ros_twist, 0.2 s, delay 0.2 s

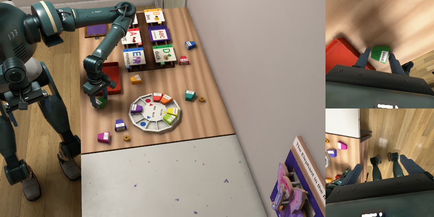R 417 2 227, 0 0 -100, 0 -100 0, 110. L 281 294 25, -1 1 -100, 31 -95 -1, 55. Base. Camera 1372 -55 1173, -58 36 -73, 53 85 0

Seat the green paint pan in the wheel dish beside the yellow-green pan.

right_twist: {linear: {x: 0.000, y: 0.000, z: 0.000}, angular: {x: 0.00, y: 0.00, z: 0.00}}
right_gripper: {position: 0.110}
left_twist: {linear: {x: 0.000, y: 0.000, z: 0.000}, angular: {x: 0.00, y: 0.00, z: 0.00}}
left_gripper: {position: 0.053}
cmd_vel: {linear: {x: 0.000, y: 0.000}, angular: {z: 0.00}}
